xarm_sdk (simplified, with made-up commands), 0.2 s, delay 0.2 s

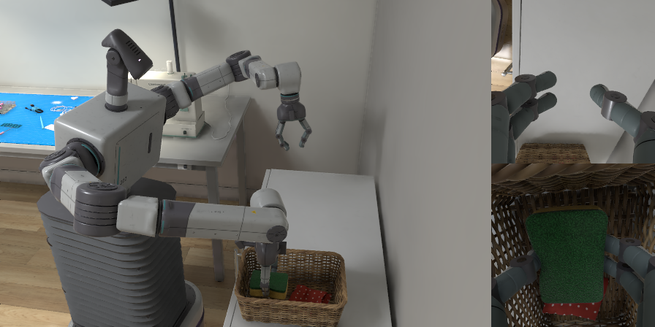R 669 -228 72, 0 0 -100, -19 98 0, 50, tips 0 -35 145, 12 32 147, -12 32 147. L 600 240 231, 12 -3 -99, 93 35 10, 32, tips 0 25 145, 12 -24 147, -12 -24 147. Camera 947 -1029 926, -33 80 -51, 93 37 -3
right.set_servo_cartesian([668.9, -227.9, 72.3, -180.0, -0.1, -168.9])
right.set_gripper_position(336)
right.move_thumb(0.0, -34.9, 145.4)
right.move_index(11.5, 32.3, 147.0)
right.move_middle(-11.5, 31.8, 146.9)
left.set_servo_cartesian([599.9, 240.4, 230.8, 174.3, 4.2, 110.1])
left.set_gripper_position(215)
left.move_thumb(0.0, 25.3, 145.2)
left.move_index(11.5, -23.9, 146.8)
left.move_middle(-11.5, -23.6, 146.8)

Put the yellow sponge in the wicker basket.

right.set_servo_cartesian([668.4, -228.3, 34.3, -180.0, 0.0, -168.9])
right.set_gripper_position(239)
right.move_thumb(0.0, -32.1, 145.7)
right.move_index(11.5, 29.3, 147.0)
right.move_middle(-11.5, 29.6, 146.6)
left.set_servo_cartesian([599.6, 240.5, 230.0, 174.4, 4.2, 110.1])
left.set_gripper_position(219)
left.move_thumb(0.0, 25.1, 145.1)
left.move_index(11.5, -24.1, 146.4)
left.move_middle(-11.5, -23.5, 146.8)
